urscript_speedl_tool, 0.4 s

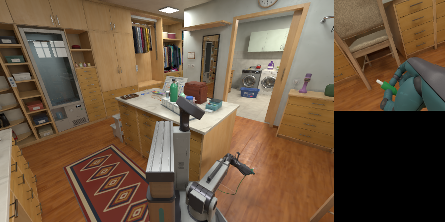R 727 990 919, 79 56 25, 29 2 -96, 0, tips 19 37 104, 19 59 103, 7 32 69, -8 28 63, -17 31 56. Base. Camera 1475, -1 39 92, 100 3 0

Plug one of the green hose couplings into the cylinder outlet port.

speedl(in_tool([0.143, -0.010, -0.087, 0.04, 0.30, -0.01]), a=5)
rq_move(255)
set_thumb([0.000, 0.000, 0.000])
set_index([0.000, 0.000, 0.000])
set_middle([0.000, 0.000, 0.000])
set_ring([0.000, 0.000, 0.000])
set_little([0.000, 0.000, 0.000])
set_base([0.000, 0.000, 0.000])
